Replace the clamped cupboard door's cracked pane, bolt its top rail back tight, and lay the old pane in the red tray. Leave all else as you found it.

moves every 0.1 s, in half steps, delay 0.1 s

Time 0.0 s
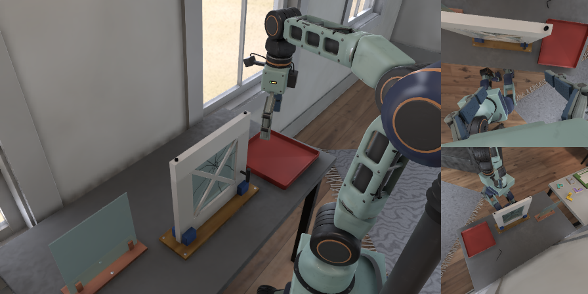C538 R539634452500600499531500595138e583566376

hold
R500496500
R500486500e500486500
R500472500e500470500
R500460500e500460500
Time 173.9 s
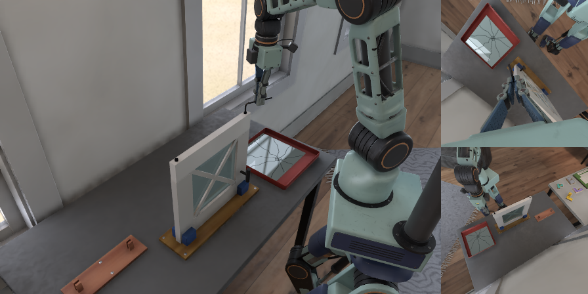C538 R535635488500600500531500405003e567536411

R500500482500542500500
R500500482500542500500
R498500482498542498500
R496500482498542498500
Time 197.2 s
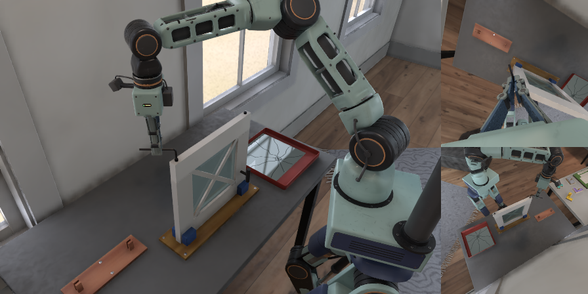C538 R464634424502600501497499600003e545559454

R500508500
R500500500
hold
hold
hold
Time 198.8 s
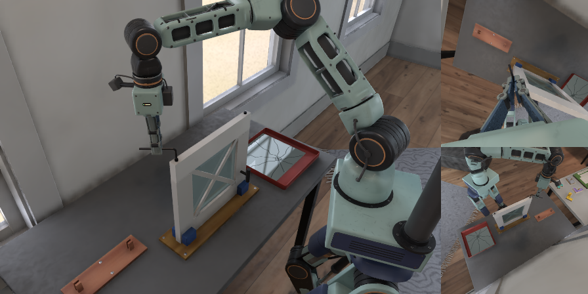C538 R464634424502600501497499600003e545559455

R500506500
R500506500
R500500500
hold
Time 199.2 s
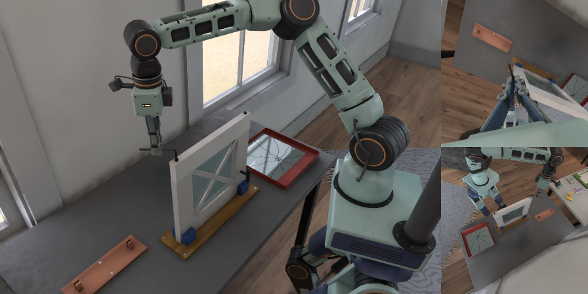C538 R464634424502600501497499600003e545560454

hold
hold
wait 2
R500496500
R500494500
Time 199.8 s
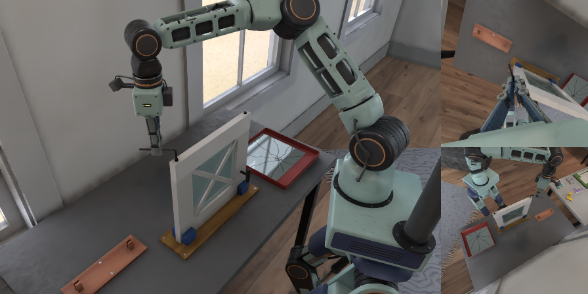C538 R464634424502600501497499600003e545559455

hold
R500498500
hold
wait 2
R500500502500504500500
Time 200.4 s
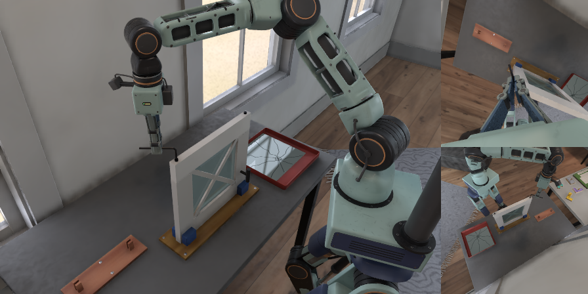C538 R464633424502600501497499600003e545559454

R499500504500508500500
R499500504500510500500
R501502504500510500500
R500504502
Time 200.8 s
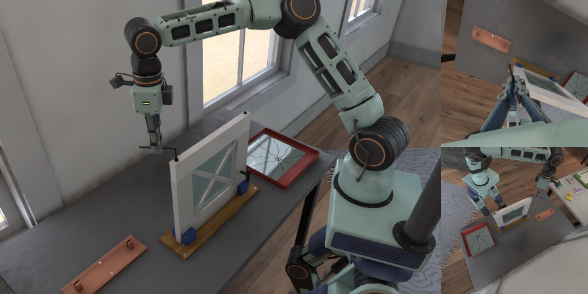C538 R464634425502600501504499600003e545559454

R500504502500502500500
R500506500
R500506500
R500506500
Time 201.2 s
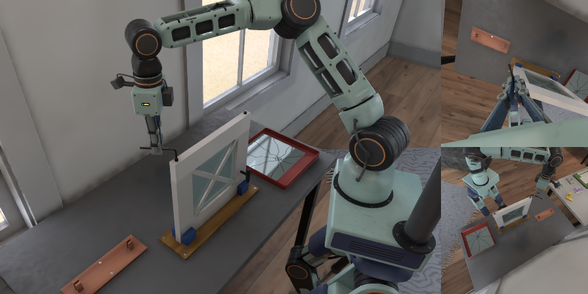C538 R464635425502600501505499600003e545559455

R500506500
R500506500
R500500500
hold
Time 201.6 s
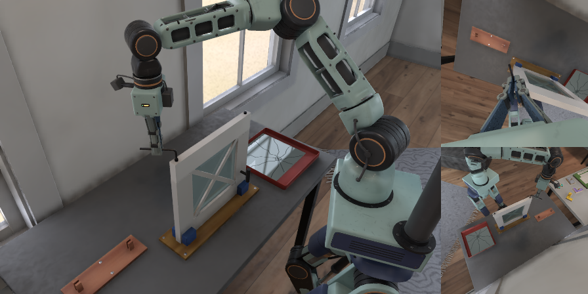C538 R464635425502600501505499600003e545559455

hold
hold
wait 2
R500500502500504500500
R501500504500510500500
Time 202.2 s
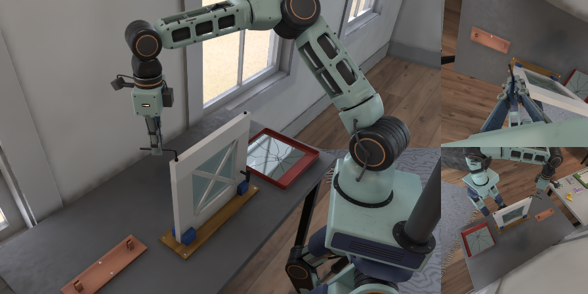C538 R464635425502600501506499600003e545559455

R500500508500520500500
R501500512500528500500
R503500514500532500500
R503500516500536500500
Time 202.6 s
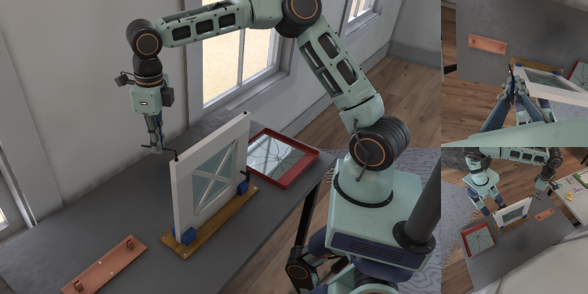C538 R464635427502600500524500597003e547558455

R505500515502538500500
R505500515502536500500
R507500513502536500500
R507500515500538500500
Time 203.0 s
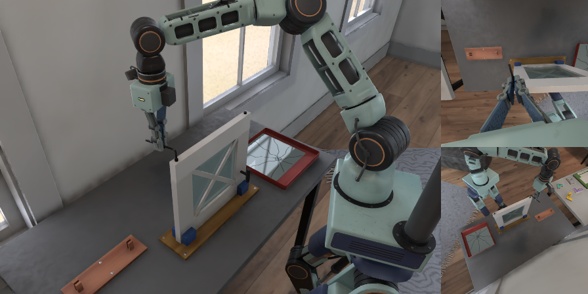C538 R465635430501600500550499587003e549556454

R509500512500538500500
R509500512500538498500
R511500512502538498500e508498509
R511500512502538498500e510498510
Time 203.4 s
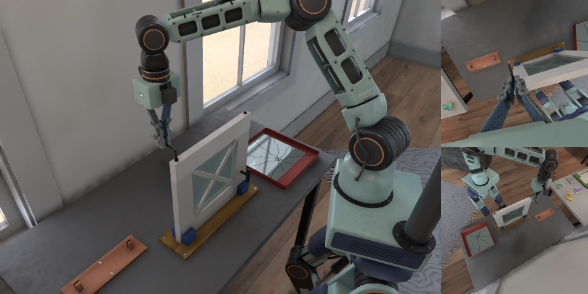C538 R467635433501600500572499570003e551554455

R513500512500538498500e513492501
R514500509500540500500e515488495
R514500509500538500500e515488493
R514500509500540498500
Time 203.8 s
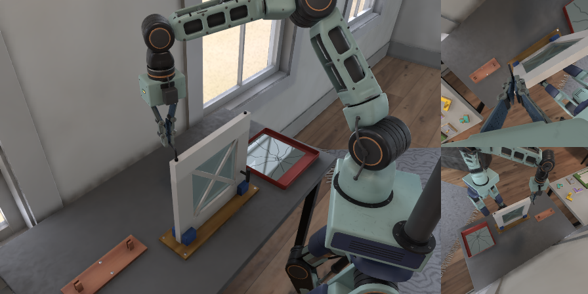C538 R470635434501600499588500548003e555552455

R516500507500540498500e512492499
R516500507500540498500e512496508
R515500505500540498500e513494503
R517500504500540498500
